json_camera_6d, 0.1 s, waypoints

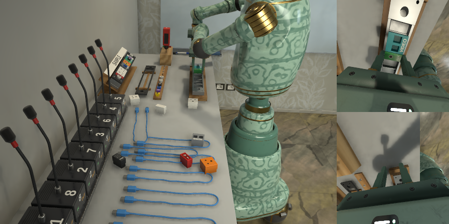R 170 -388 1941, -2 88 47, 100 5 -6, 34. L 168 -247 1791, -2 88 48, 100 5 -5, 44. Base. Camera 1474, 1 -88 -47
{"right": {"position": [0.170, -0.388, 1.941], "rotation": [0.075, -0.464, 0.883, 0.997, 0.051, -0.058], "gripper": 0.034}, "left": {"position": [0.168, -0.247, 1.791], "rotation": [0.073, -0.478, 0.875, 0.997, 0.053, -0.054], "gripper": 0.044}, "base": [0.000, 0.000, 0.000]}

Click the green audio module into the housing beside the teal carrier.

{"right": {"position": [0.169, -0.388, 1.942], "rotation": [0.069, -0.465, 0.883, 0.998, 0.046, -0.053], "gripper": 0.034}, "left": {"position": [0.169, -0.235, 1.796], "rotation": [0.067, -0.464, 0.883, 0.998, 0.046, -0.052], "gripper": 0.034}, "base": [-0.001, 0.000, 0.000]}
